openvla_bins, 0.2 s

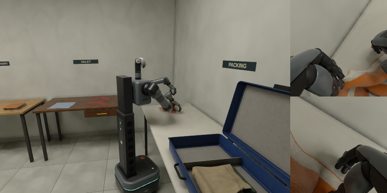R 395 176 2085, 1 97 24, 97 5 -24, 51, tips 17 13 124, 27 80 125, 6 81 125, -16 81 121. L 368 -30 2218, 0 96 26, -95 -8 30, 0, tips 18 -45 120, 25 -60 125, 6 -60 125, -13 -52 121. Base. Camera 723, -2 -97 -25

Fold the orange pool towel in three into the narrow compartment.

128 135 130 128 128 128 136 128 128 128 128 128 128 128 128 128 128 128 128 128 128 128 128 128 128 0 128 128 128 128 128 128 128 128 128 128 128 128 128 128 128
